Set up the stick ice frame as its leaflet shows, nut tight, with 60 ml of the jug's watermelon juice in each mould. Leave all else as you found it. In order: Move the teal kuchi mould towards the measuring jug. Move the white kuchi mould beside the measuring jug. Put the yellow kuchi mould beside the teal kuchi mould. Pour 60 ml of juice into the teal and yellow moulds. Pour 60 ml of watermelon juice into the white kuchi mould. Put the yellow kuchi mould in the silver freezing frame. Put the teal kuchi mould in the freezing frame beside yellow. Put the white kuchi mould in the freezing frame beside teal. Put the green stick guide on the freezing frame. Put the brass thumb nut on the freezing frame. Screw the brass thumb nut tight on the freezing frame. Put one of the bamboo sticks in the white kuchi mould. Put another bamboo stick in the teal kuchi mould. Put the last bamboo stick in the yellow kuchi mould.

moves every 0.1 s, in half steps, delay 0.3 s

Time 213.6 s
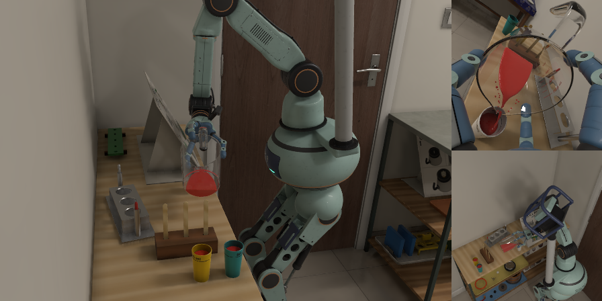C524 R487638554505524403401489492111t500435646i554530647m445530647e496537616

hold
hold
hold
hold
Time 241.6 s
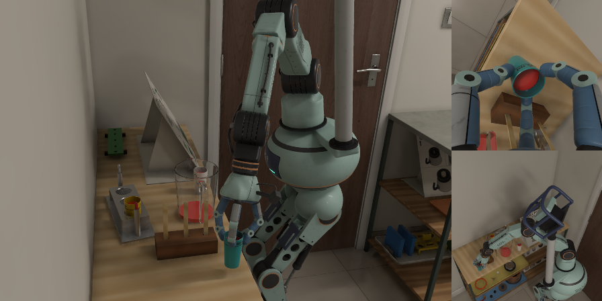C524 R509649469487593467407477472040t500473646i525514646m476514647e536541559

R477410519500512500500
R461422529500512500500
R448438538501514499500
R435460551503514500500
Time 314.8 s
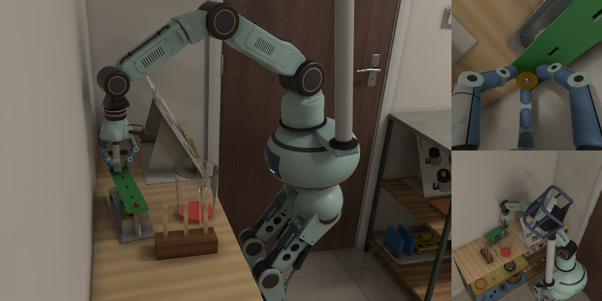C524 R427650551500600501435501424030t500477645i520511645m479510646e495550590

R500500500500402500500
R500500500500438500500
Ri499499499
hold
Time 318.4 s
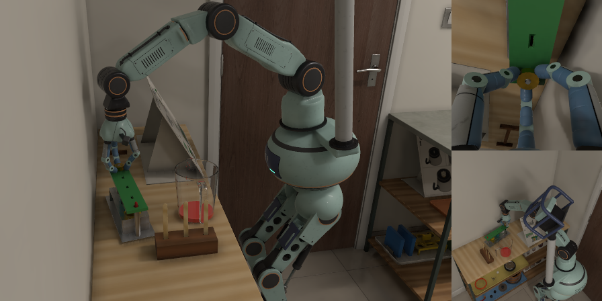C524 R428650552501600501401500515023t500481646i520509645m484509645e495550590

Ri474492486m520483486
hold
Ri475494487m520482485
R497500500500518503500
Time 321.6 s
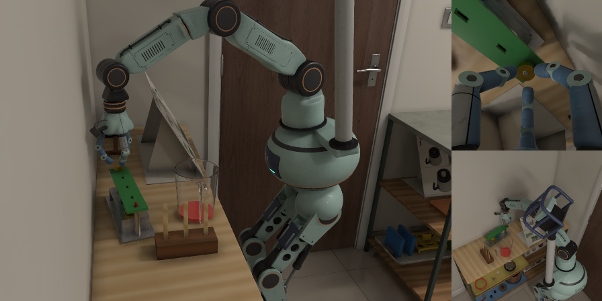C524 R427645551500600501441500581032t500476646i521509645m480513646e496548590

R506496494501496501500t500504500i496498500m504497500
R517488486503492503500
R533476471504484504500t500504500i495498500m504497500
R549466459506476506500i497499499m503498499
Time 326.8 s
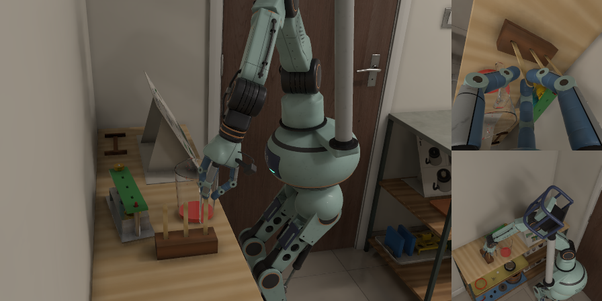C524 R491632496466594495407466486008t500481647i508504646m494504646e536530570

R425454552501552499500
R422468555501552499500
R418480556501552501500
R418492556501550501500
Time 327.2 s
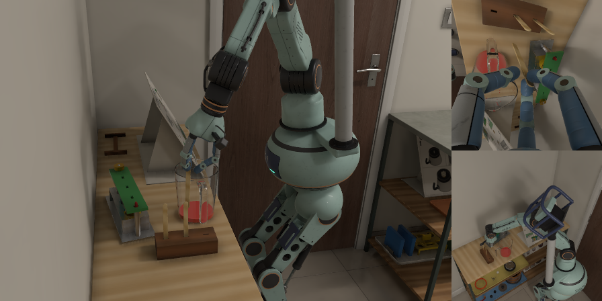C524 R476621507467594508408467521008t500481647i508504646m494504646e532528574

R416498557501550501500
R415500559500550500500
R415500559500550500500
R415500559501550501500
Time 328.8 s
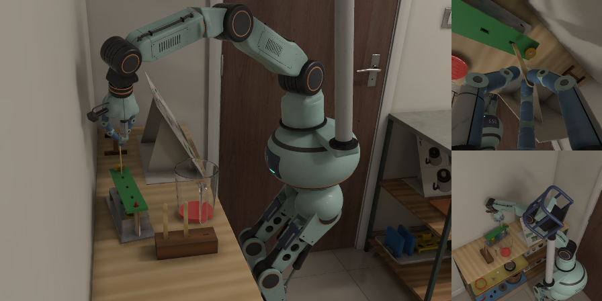C524 R432622539487594532462466586008t500481647i508504646m494504646e505549576

R500518500
R500526500
R500534500
R500544500
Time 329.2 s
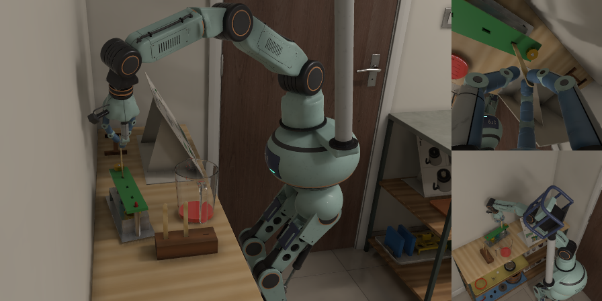C524 R432625539488595530461468586008t500481647i508504646m494504646e504549577

R500554500
R500558500
R500556500
R500546500
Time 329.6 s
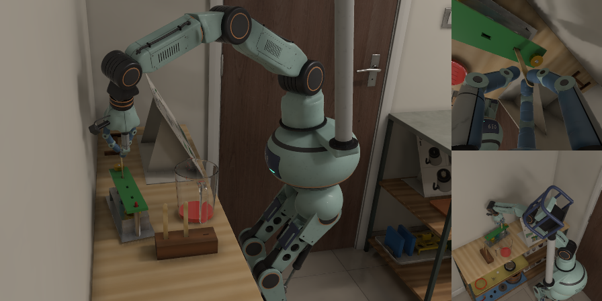C524 R432634539488595530461468586008t500481647i508504646m494504646e503552576

R500532500
R500518500
hold
hold
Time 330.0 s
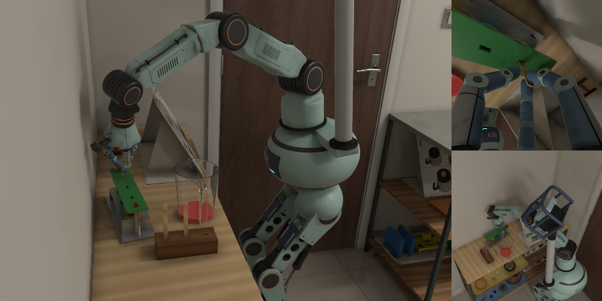C524 R432644539488595530461468586008t500481647i508504646m494504646e501555575

hold
hold
hold
hold
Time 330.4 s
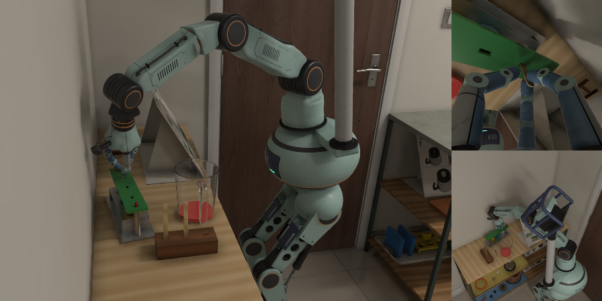C524 R432644539488595530461468586008t500481647i508504646m494504646e501555575

hold
hold
hold
hold
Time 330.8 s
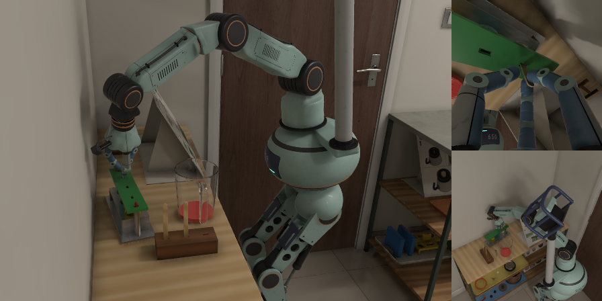C524 R432644539488595530461468586008t500481647i508504646m494504646e501555575

hold
hold
hold
hold
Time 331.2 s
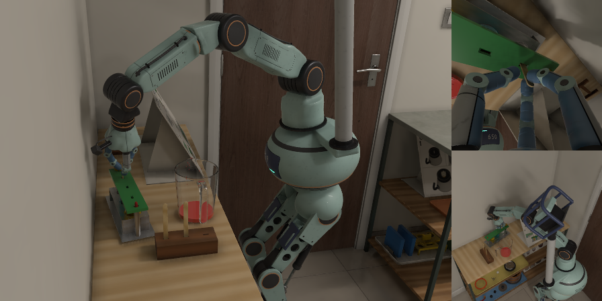C524 R432644539488595530461468586008t500481647i508504646m494504646e501555575

Ri494499497m507500497
Ri497500499m503500499
Ri501500500m499500500
R500498500t500497500i502501500m498501500
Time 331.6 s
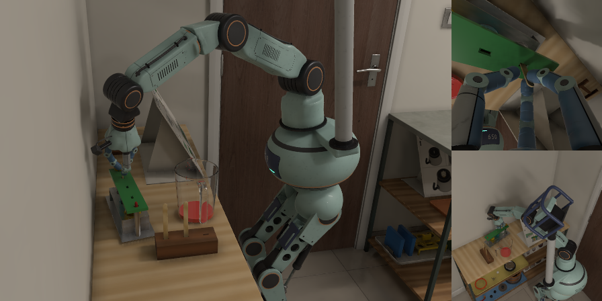C524 R432644539488595530461468586008t500481647i508505646m494504646e501555575

R500482500t500496500i503502500m496502500
R501464499t500499500m497502500
R509446492500494500500t500502500i505503500m495504500
R520440481500484500500t500503500i505503500m494504500
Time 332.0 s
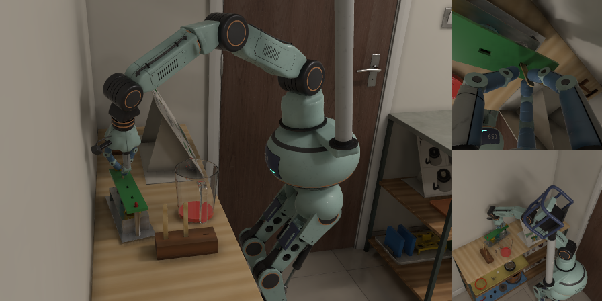C524 R432643539488595530461468586013t500479647i510505646m492505646e502555575

R546460459500466500500
R565486438499452499500m496502501
R575498428499444499500
R577500427500442500500i501501500
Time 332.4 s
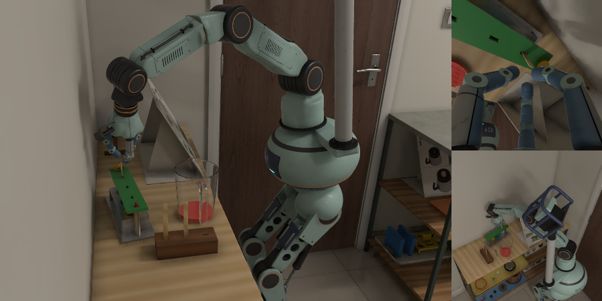C524 R439632533483595527446468578020t500481647i515509646m485509646e507547575

R577500430500444500500
R577500430499444499500
R575498431499444501500
R574500430499444501500
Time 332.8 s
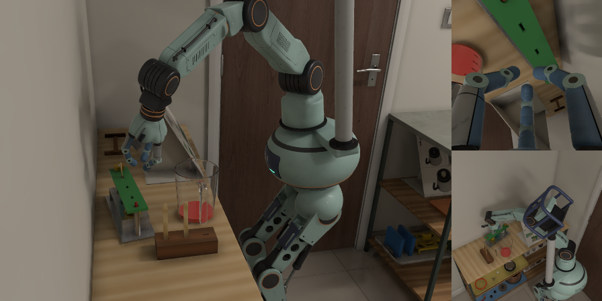C524 R455632516473595517418468548022t500481647i516510646m484510647e517540572

R574500430499442501500
R572502431499444501500
R567508439499448501500
R554514449501454501500
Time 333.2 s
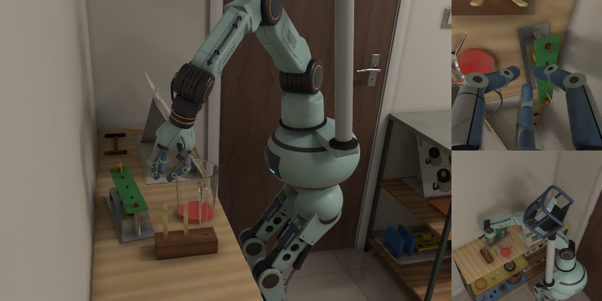C524 R469632503468595506407467515022t500481647i516510646m484510647e526536569

R538520464501464501500
R523520478499476501500
R512512489497488500500
hold
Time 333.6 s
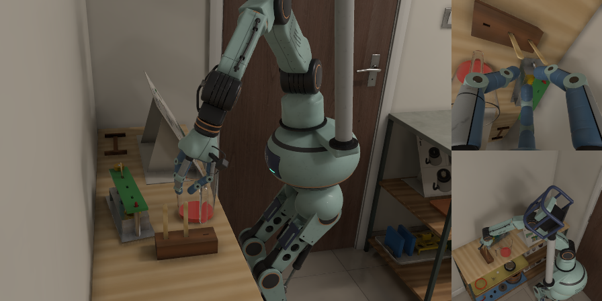C524 R481636491466594495408466481022t500481647i517510646m484510647e531536566

hold
hold
R500518503
R500536503
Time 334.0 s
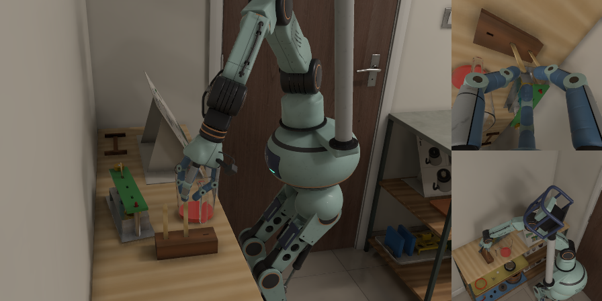C524 R482637490467594493409466478022t500481647i517510646m484510647e531536566

R501540501
R501536501
R501524501
hold
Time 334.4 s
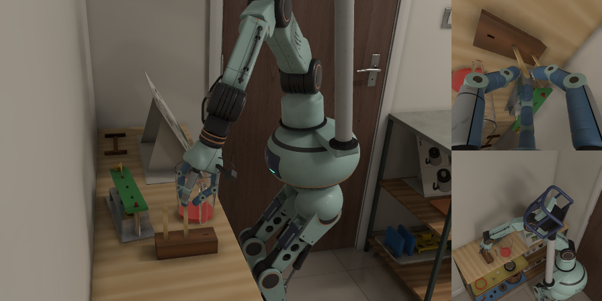C524 R482642490467594493409466478022t500481647i517510646m484510647e530538564

hold
hold
Ri498498500m502498500
hold
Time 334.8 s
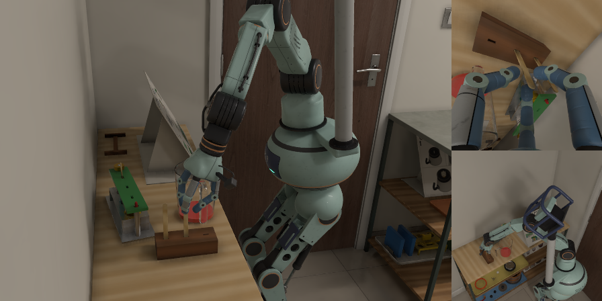C524 R482645490467594493409466478022t500481647i517510646m484510647e530540563

Ri497498500m502498500
Ri497499500m503499500
Ri497499500m503499500
Ri497499500m503498500
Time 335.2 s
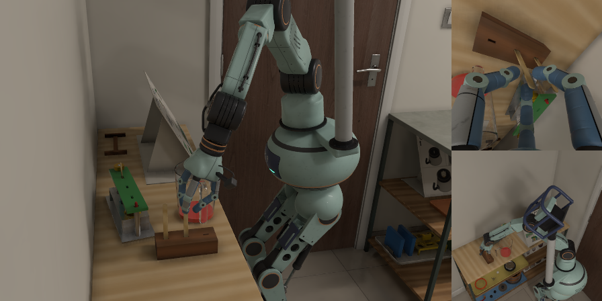C524 R482645490467594493409466478019t500481647i514508646m486508647e530540563

Ri497498500m503498499
Ri497498500m504498499
Ri497498499m504498499
Ri496498499m504498499
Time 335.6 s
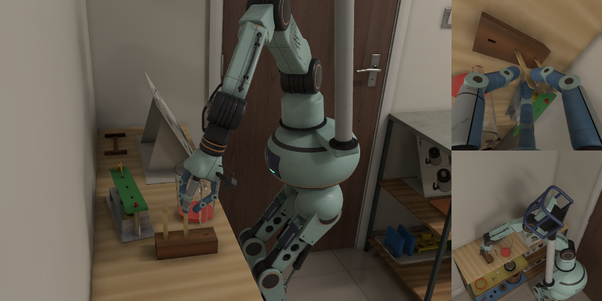C524 R482645490467594493409466478014t500481647i511506647m489506646e530540563

Ri496497498m504497498
Ri496498498m504497498
R500496500i495498498m505498498
R500482500m505499498
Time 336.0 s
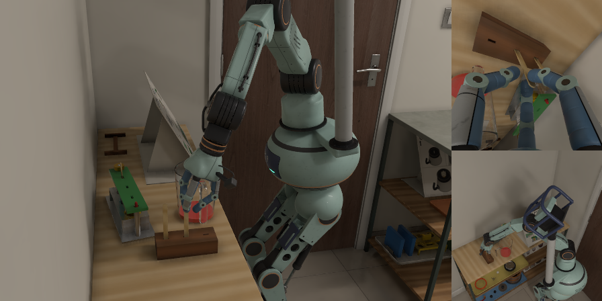C524 R482645490467594493409466478009t500481647i508504646m493504646e530540563

R499464501i494499498m506499497
R491442505501508499500m507500497
R484426512501520499500i492500497m508501497
R468426522500536500500
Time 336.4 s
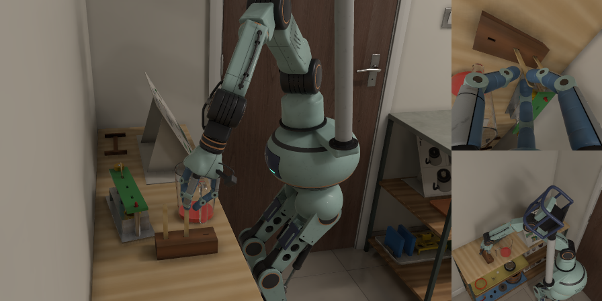C524 R482641490467594493409466478008t500481647i508503646m493503645e530538565

R455434531500550500500
R448444538500558500500
R442456541501560501500
R438470545503558500500
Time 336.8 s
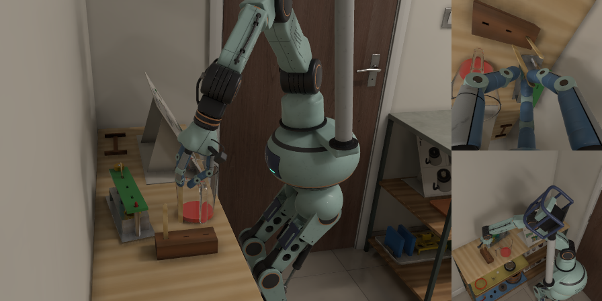C524 R476626495466594501406466501008t500481647i507504646m494504646e530535568

R432484548503558500500
R429494551501558501500
R428498552501558501500
R426500553500558500500
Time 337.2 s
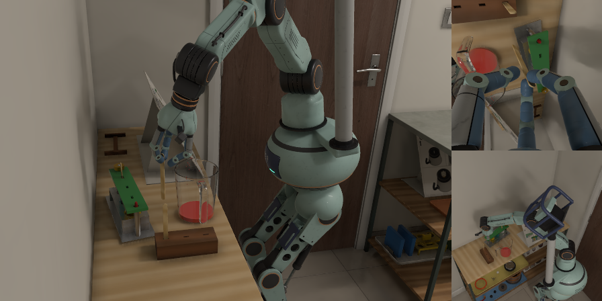C524 R463619505470594516416466542008t500481647i507504646m494504646e524538568

R426502553500556500500
R431502549501552501500
R439504544501546501500
R458512531501534501500
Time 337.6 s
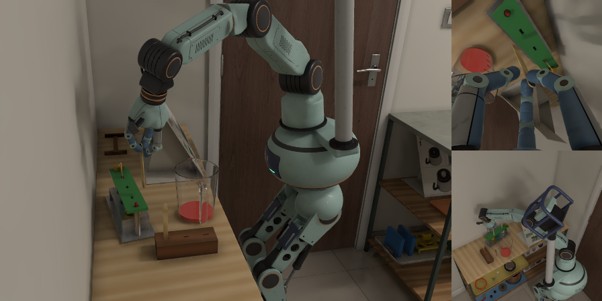C524 R446619519481594528445466576008t500481647i507504646m494504646e514547568

R475518518501520501500
R488514508
hold
hold
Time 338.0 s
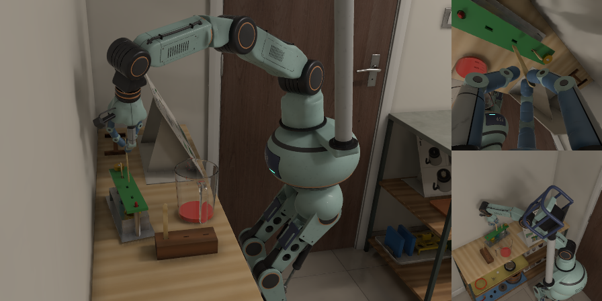C524 R438621525487594532463465586008t500481647i507504646m494504646e506557568

hold
R501504499499498501500
R503510500494496503500
R503514500
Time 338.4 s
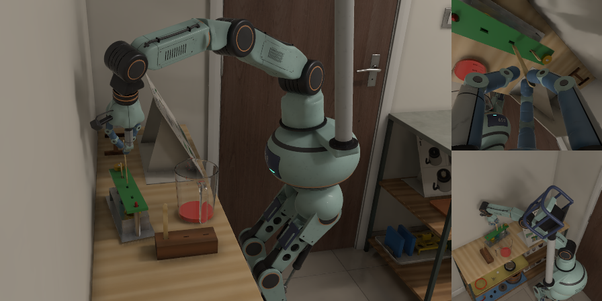C524 R438622525487594532463465586008t500481647i507504646m494504646e506558568

R503516500
R501524499
R500530500
R499544501
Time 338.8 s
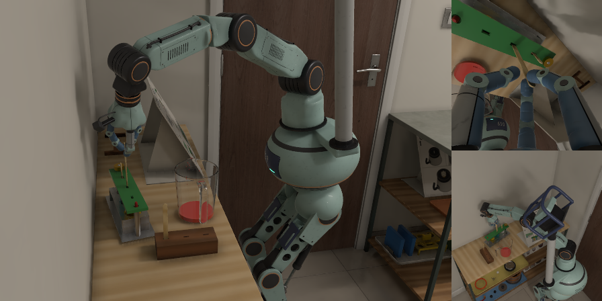C524 R438624525485594530462467586008t500481647i507504646m494504646e507554569

R500554500
R499560499
R499558499
R500548500
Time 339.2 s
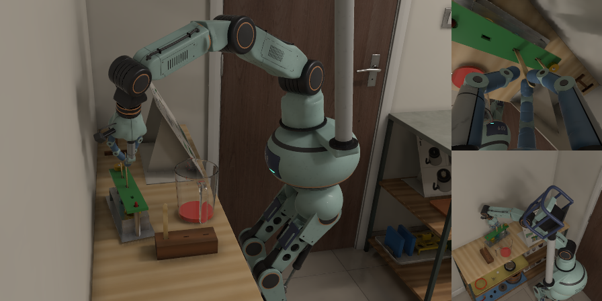C524 R438635525485594530462466586008t500481647i507504646m494504646e506557568

R500534500
R500518500
R500506500
hold
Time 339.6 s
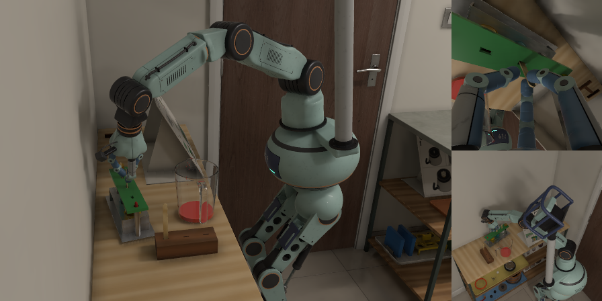C524 R438644525485594530462466586008t500481647i507504646m494504646e505560567

hold
hold
hold
hold
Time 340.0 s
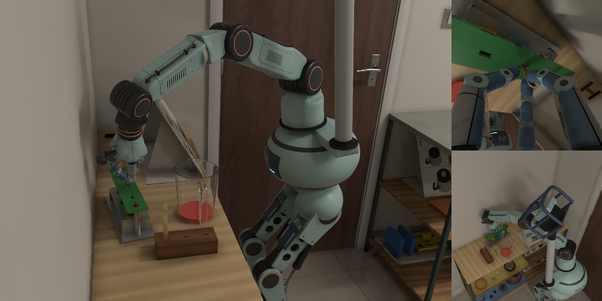C524 R438644525485594530462467586008t500481647i507505646m494504646e505561567

hold
Ri495499498m505500498
Ri499500500m501500500
Rt500498500i501501500m499501500
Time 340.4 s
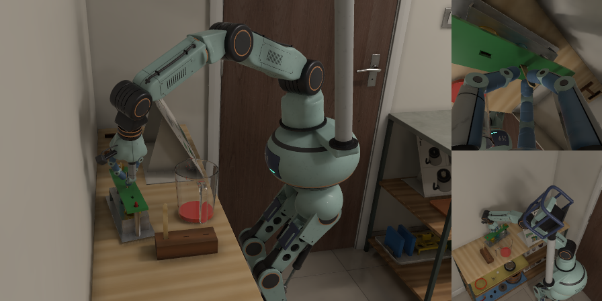C524 R438644525485594530462467586008t500481647i507505646m494504646e505561567

R500498500t500496500i503502500m497502500
R500484500t500498500i503502500m497502500
R501464499500498500500t500502500
R507446493499492499500i506503500m494503500
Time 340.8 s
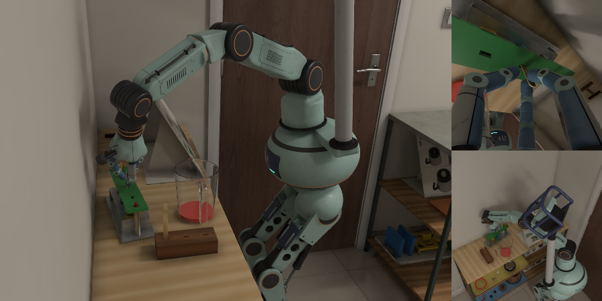C524 R438644525485594530462467586012t500479647i509505647m492505646e505560567

R515440483497482494500m494503500
R529460467496466487500
R539486451498454483500
R545500446496448482500i501501500
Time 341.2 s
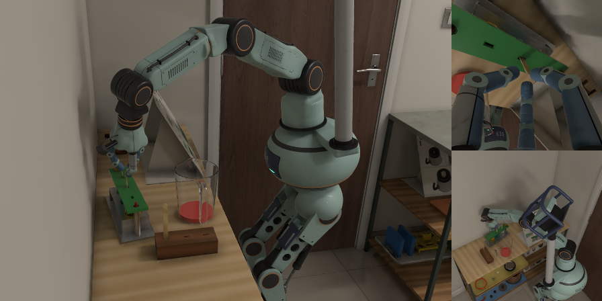C524 R441633522485595527452469582019t500481647i515509646m486508646e507556568

R547500445495444483500
R547498445493444484500
R547500447493446484500
R545500446493444484500
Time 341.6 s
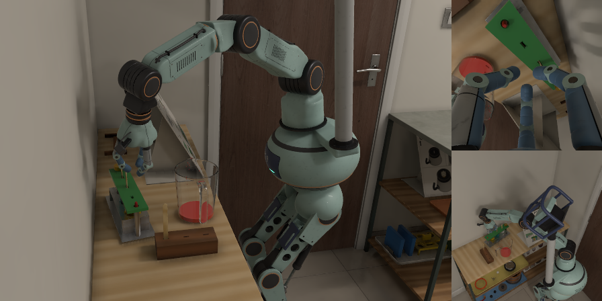C524 R450632510489598519420480557021t500481647i516509646m484509646e510554566

R545500446492444486500
R547500445492444486500
R544502447492446488500
R539508451490448490500
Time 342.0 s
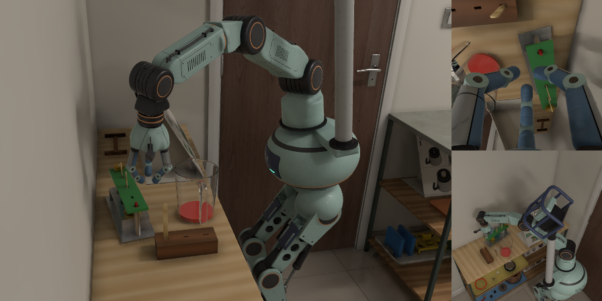C524 R460632498494599510402492520022t500481647i516510646m484509646e514555562

R532514461492454491500
R522516474494466494500
R513514485496476496500
R507510493497488497500
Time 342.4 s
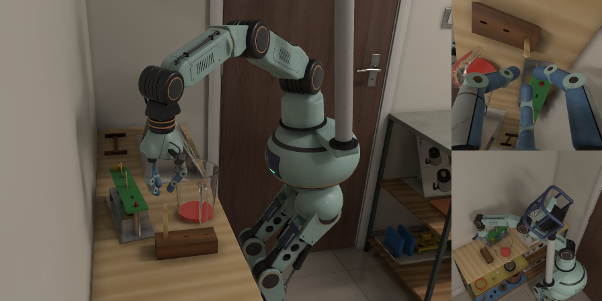C524 R468635488499600503401499484022t500481647i516510646m484509646e516558559

hold
hold
hold
R499518501
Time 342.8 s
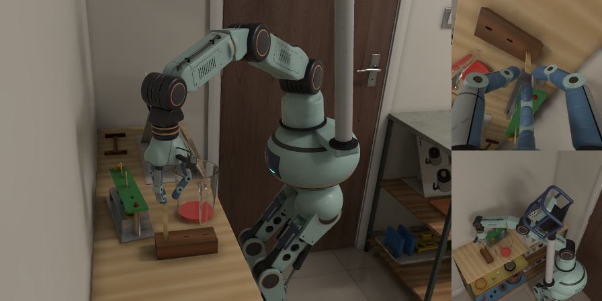C524 R470636487500600501403500476022t500481647i516510646m484509646e516559558

R499534501
R497542503
R497536503
R499522501
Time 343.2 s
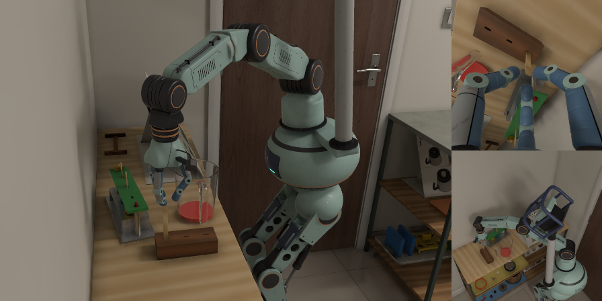C524 R469641487500600501403501477022t500481647i516510646m484509646e516560558

hold
hold
hold
Ri498498500m503499500
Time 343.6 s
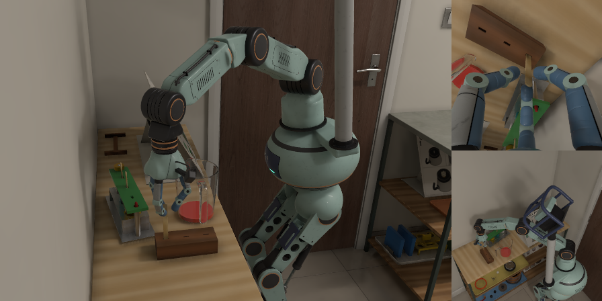C524 R469645487500600501403501477022t500481647i516510646m484509646e515561557

hold
Ri498498500m503498500
Ri497499500m502498500
Ri497499500m502498500
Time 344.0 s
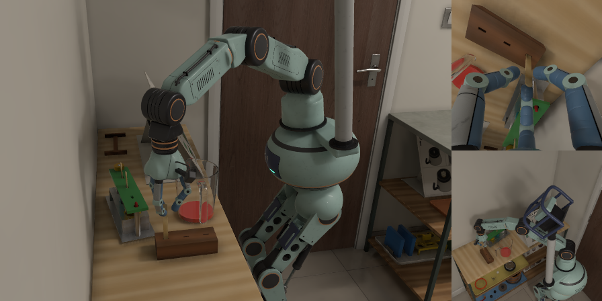C524 R469645487500600501403500477019t500481647i515508647m486509646e515561557

Ri497499500m503498500
Ri497498500
Ri497498500m503498500
Ri496498499m504498499
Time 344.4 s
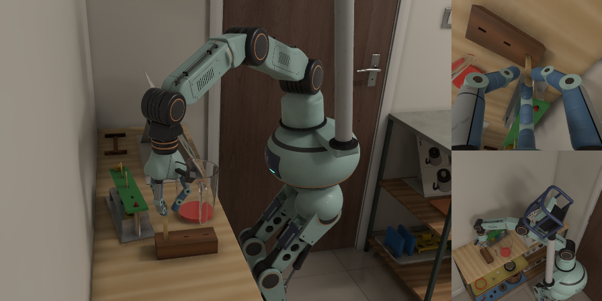C524 R469645487500600501403500477014t500481647i512507647m489506646e515561557

Ri496497499m504498499
Ri496497498m504498498
Ri495497498m505498498
R500498500i494498497
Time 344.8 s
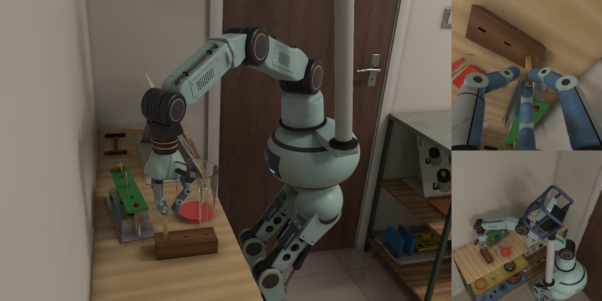C524 R469645487500600501403500477009t500481647i508504646m492504646e515561557

R500482500i493499497m506499497
R500464500500502500500m507499497
R497444503500510500500i492500497m507500497
R491430508500522500500i492501497m508501497
